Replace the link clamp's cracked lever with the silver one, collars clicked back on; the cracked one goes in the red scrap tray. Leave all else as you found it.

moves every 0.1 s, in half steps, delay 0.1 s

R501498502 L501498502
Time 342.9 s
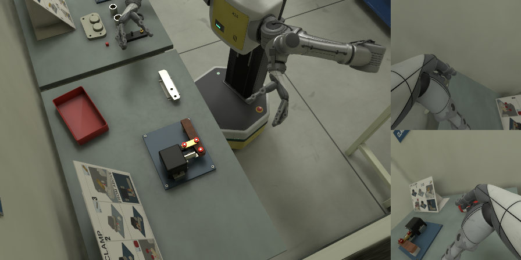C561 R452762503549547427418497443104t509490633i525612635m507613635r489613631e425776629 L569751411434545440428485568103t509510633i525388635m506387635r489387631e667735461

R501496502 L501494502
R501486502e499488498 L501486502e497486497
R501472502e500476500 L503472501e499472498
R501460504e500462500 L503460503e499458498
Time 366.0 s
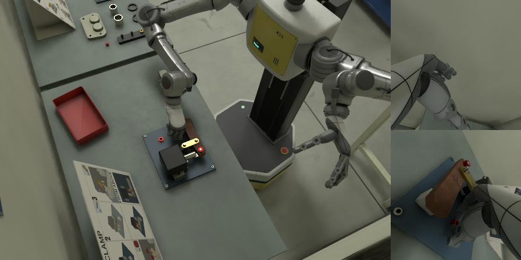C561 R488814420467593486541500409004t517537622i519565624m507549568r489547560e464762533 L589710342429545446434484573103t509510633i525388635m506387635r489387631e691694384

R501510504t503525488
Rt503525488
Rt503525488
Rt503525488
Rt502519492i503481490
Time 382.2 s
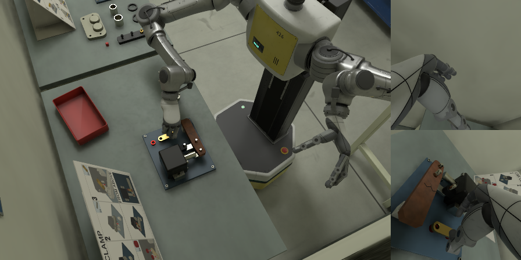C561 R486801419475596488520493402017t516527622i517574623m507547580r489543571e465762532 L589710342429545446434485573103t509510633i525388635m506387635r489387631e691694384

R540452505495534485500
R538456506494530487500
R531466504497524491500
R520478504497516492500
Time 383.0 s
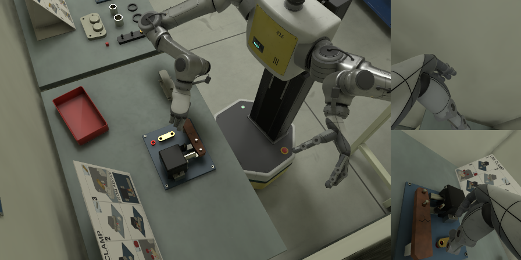C561 R497789420486598489487487402017t516527622i517574623m507547580r489543571e467766526 L588710342429545446434485573103t509510633i525388635m506387635r489387631e690694384

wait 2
Rt499497504i500505505m499500505r500500501
Rt497487510i501517511m499501521r500498514
Rt495474512i503529512m498523544r498511542
Rt494470507i504527506m500557547r497542557
Rt496476501i506519500m501560531r499567543
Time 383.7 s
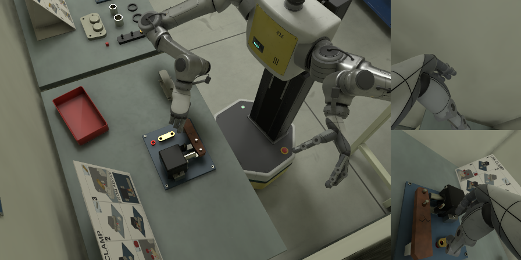C561 R497789420486598489487487402041t513515632i518593635m506550604r489541589e467766526 L588710342429545446434485573103t509510633i525388635m506387635r489387631e691694384

Ri505509499m502541510r500553518
Rt499494499m501517501r502525501
Rm500506500r501512498
R501498504500502500500t501504500i501499500m500498499r501501499
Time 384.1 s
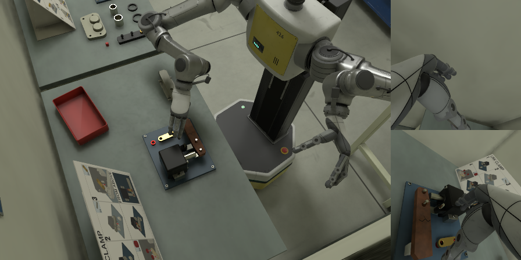C561 R497789420486598489487487402104t509491633i524612635m507610636r488605632e467766526 L588710342429545446434485573103t509510633i525388635m506387635r489387631e691694384

R503500501499506496500t501508501i500497500m500493500r500496499
R506500500498512494500t502510501i500494500m500490500r500490500
R510500499495520491500t502510500i500494499m500489500r500490500
R514502497494526489500t502510500m500489500r500489500
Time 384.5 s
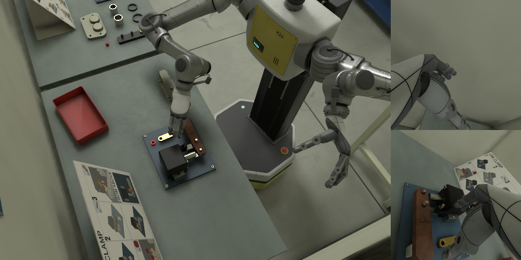C561 R498789420488599489480487403088t510499634i524604637m507603635r488602631e468769525 L588710342429545446434485573103t509510633i525388635m506387635r489387631e691694384

R514502497496532487500t502510500i500495499m500489500r500489500e516524478
R514502497495534485500t502510500i500493500m500489500r500489500
R516502497493534485500t502511500i500490500m500489500r500494500
R516502497493532485500t501509500i500489500m500495500r500495500
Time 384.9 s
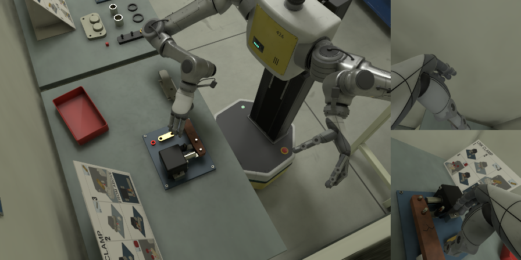C561 R500790419495599487460486409068t512510634i524597636m507591635r488589631e471773521 L589710342429545446434485573103t509510633i525388635m506387635r489387631e691694384

R515500495495532485500t500503500i500490500m500495500r500496500
R513502496495534485500t500502500i500496500
R516502497495534485500t500502500i500496500
R516502497494532487500t500503500
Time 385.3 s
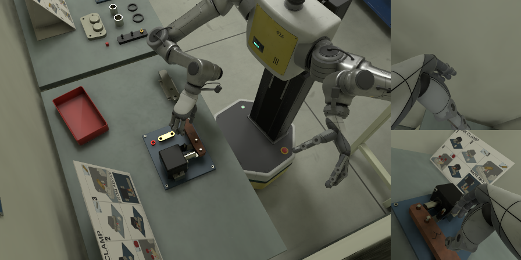C561 R504790417503599483439489422051t513518634i524585636m507583635r489584631e476780516 L589710342429545446434485573103t509510633i525388635m506387635r489387631e691694384

R516504497494532487500t501510499i500493499m500497499
R516506497495534485500t500501500i500499500m500499500e528524471
R516506497495534485500t500498500
R515510499496532487500m500501500
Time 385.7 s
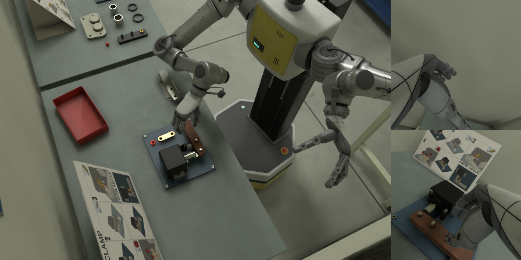C561 R507791416510597477419494442042t514523634i524581635m507581635r489583631e484787509 L589710342429545446434485573103t509510633i525388635m506387635r489387631e690694383

R513522500496528489500m500501500
R512534498497522491500
R506538500498512494500
R503538503
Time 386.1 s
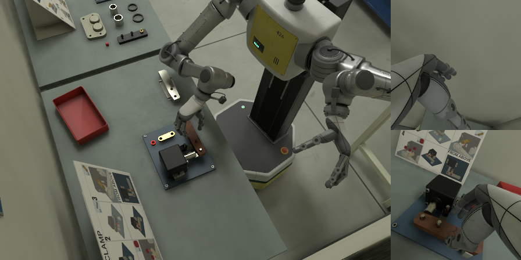C561 R510796415513595473410500457046t514520634i524582636m507582635r489583631e489792507 L589710342429545446434485573103t509510633i525388635m506387635r489387631e690694383

R499532504
R501524502t500501500i500498500m500499500r500498500e499506511
R501514502498500501500t501505500i500494500m500495500r500495500
Rr500495500
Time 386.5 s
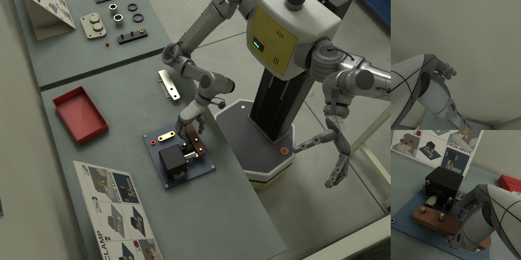C561 R510803415513595472409500459046t514520634i524582636m507582635r489583631e491795510 L588710342429545446434485573103t509510633i525388635m506387635r489387631e690694383

Ri500494500m500495500r500495500
Rt501503500i500494500m500495500r500495500
Rt500503500i500499499m500495500r500495500
Rt501503500i500499499m500501500r500495500
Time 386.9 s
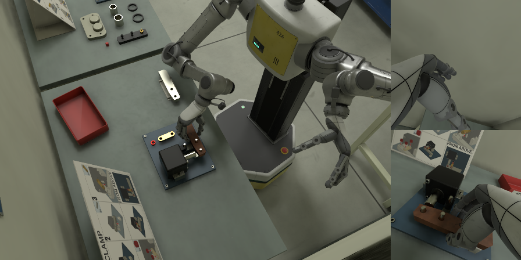C561 R510804415513595472409500459034t514525634i525575636m507576635r489576631e491795511 L588710342429545446434485573103t509510633i525388635m506387635r489387631e690694383

Rt500505499i500494499m500498499r500499500
Rt502520495i499485497m500494498r500497499
Rt503533489i498478494m500488497r500494498
Rt504537486i498476492m499488496r500493498
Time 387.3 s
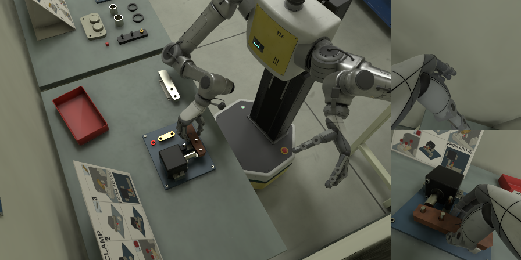C561 R510804415513595472409500459031t515527634i525574636m507574635r489574631e491795511 L588710342429545446434485573103t509510633i525388635m506387635r489387631e690694383

Rt504537485i498476492m499488496
Rt504537485m499488496
Rt504537485i497476492
Rt504537485
R501494502t504537485
R501486502t504537485
R501476502t504537485
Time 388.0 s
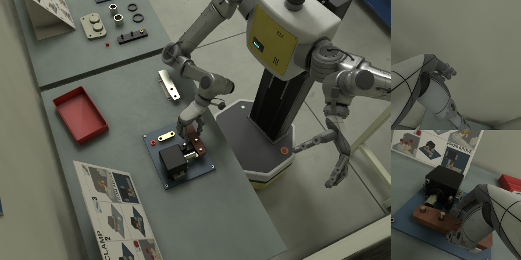C561 R510803415513595472409500459030t515528634i525573636m506574635r489574631e491795511 L588710342429545446434485573103t509510633i525388635m506387635r489387631e690694383

R501464504t504537485
R501456504t504537485
R501448504t504537485
R501444504t504537485
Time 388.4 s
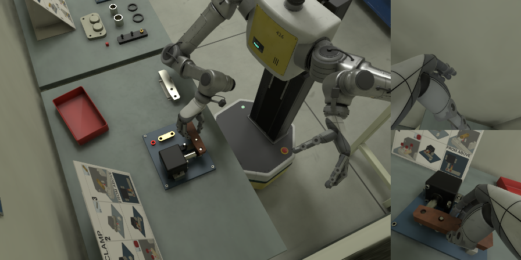C561 R510796414513595472409500459030t515528634i525573636m506574635r488574631e490793507 L588710342429545446434485573103t509510633i525388635m506387635r489387631e691694384

R501444504t504537485e489474474
R501446504t504538485e489474474
R501452504t504538485e492478477
R499468504t504538485e497486484
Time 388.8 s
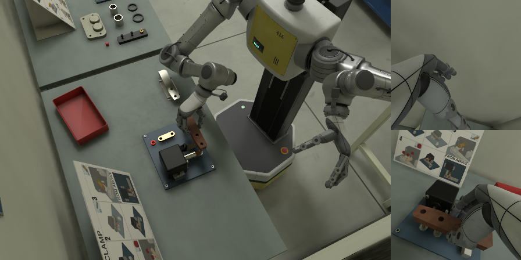C561 R510788415513595472409500459030t515527634i525573636m506574635r488574631e489789503 L588710342429545446434485573103t509510633i525388635m506387635r489387631e691694384

Rt504538485e497492492
R501492504t504538485
Rt503538485
R497492505t503538485
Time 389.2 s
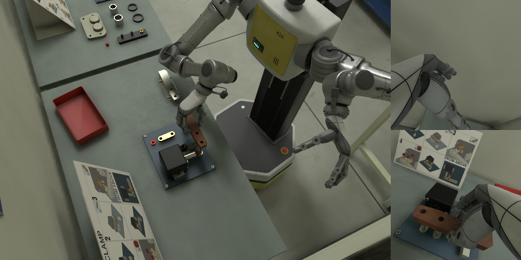C561 R510785415513595472409500459030t515527634i525573636m506574635r488574631e489788502 L588710342429545446434485573103t509510633i525388635m506387635r489387631e690694384

R480494509t503538485
R456494515t503538485
R427494523t503538485m500488496
R407494530t503538485
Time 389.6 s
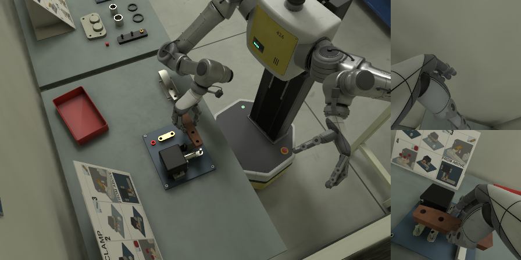C561 R504785416513595472409500458030t515527634i525573636m506574635r488574631e487788504 L589710342429545446434484573103t509510633i525388635m506387635r489387631e690694384

R393494532t503538485e460482569
R389492533t503538485e460478569
R389492533t503538485e465478565
R386494532t503538485e472478560
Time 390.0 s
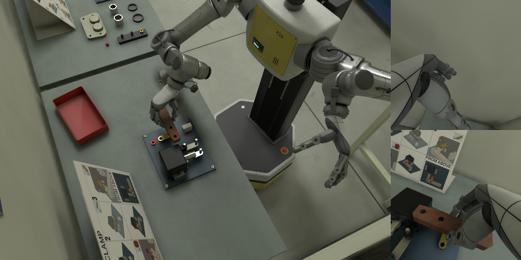C561 R482786421513595472409500458030t515527634i525573636m506574635r488574631e479785518 L588710342429545446434485573103t509510633i525388635m506387635r489387631e691694384

R386492532t503538485e475476557
R387492534t503538485e478476552
R389492533t503538485e479476545
R389494533t503538485e481474538
